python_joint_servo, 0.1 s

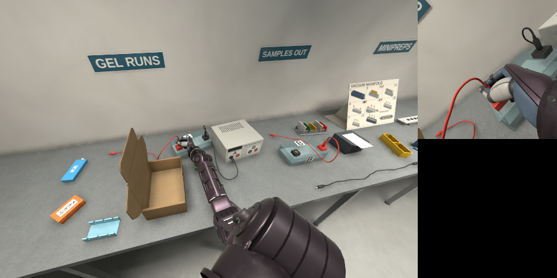R joints 15 13 28 80 44 -25 47, 596 -399 106, 91 39 -16, 39 -92 -5, 0, tips 22 41 100, 19 44 105, 5 43 104, -8 36 47, -18 35 43. Torso joints 731. Base. Head -50 40. Camera 103 -65 612, 49 -59 -65, -77 -64 0
arm.servo_j([0.265, 0.229, 0.496, 1.402, 0.768, -0.431, 0.813])
arm.gripper.move(0.000)
arm.move_thumb(0.022, 0.041, 0.100)
arm.move_index(0.019, 0.044, 0.105)
arm.move_middle(0.005, 0.043, 0.104)
arm.move_ring(-0.008, 0.036, 0.047)
arm.move_little(-0.018, 0.035, 0.043)
torso.move(0.731)
base.move(0.000, 0.000, 0.000)
head.move(-0.876, 0.705)

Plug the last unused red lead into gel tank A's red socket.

arm.servo_j([0.259, 0.227, 0.495, 1.391, 0.772, -0.431, 0.812])
arm.move_thumb(0.018, 0.062, 0.088)
arm.move_index(0.016, 0.027, 0.097)
arm.move_middle(0.004, 0.030, 0.096)
arm.move_ring(-0.008, 0.035, 0.047)
arm.move_little(-0.018, 0.035, 0.042)
